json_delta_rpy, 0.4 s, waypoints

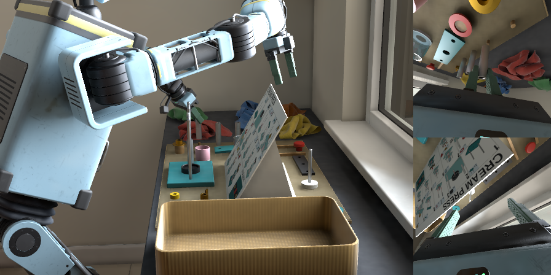R 659 -127 318, 13 -22 -97, 86 52 0, 110. L 592 282 114, 59 0 -81, -1 100 0, 18. Base. Camera -455 -1525 654, 49 82 -28, 85 -52 -3

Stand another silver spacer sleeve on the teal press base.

{"right": {"position": {"x": -0.7, "y": -0.2, "z": -0.9}, "rotation": {"roll": -0.2, "pitch": 0.2, "yaw": -0.8}}, "left": {"position": {"x": -22.7, "y": -56.5, "z": 60.0}, "rotation": {"roll": 0.2, "pitch": 0.0, "yaw": -10.6}, "grip": 0.07}, "base": {"forward": 0.0, "left": 0.1, "turn_left": 0.0}}
